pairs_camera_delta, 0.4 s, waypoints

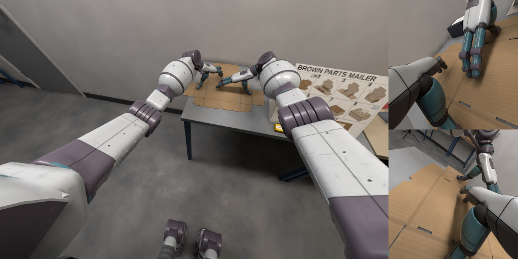R 267 -254 881, -5 53 85, -96 -27 11, 119, tips 20 -45 129, 37 174 122, 6 164 140. L 110 -329 924, 8 49 87, -81 54 -23, 119, tips 20 45 129, 30 -160 130, 6 -160 131. Base. Camera 1382, 0 -54 -84

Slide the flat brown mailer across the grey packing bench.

R: position x=-5 y=+21 z=-3 rotation rx=+0.0 ry=-0.9 rz=+0.7 thumb thumb_x=+1 thumb_y=+1 thumb_z=+1 index index_x=+0 index_y=+1 index_z=-1 middle middle_x=+1 middle_y=+4 middle_z=-1 | L: position x=-7 y=+22 z=-1 rotation rx=+0.7 ry=+0.8 rz=-0.6 thumb thumb_x=+3 thumb_y=-1 thumb_z=+1 middle middle_x=+0 middle_y=+0 middle_z=+1 | base forward=+0 left=+0 turn_left=+0.0
